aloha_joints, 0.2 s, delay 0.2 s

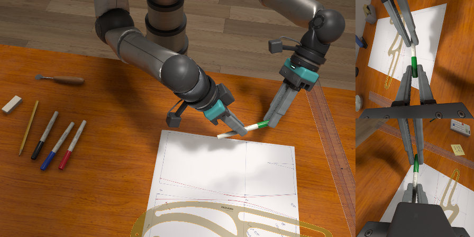R joints 25 16 -2 87 -135 87 115, 509 -145 116, 37 50 -79, 91 -37 19, 10. L joints 42 -11 -6 59 30 -83 72, 535 -74 120, 17 -61 -77, -81 36 -46, 13. Torso joints 269. Camera 762 -512 775, -45 34 -83, 58 81 1
[0.735, -0.199, -0.104, 1.027, 0.524, -1.450, 1.251, 0.16, 0.445, 0.272, -0.037, 1.523, -2.350, 1.520, 2.010, 0.12, 0.269]

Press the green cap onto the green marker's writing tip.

[0.736, -0.201, -0.104, 1.031, 0.522, -1.453, 1.254, 0.39, 0.444, 0.273, -0.035, 1.522, -2.348, 1.519, 2.007, 0.00, 0.269]
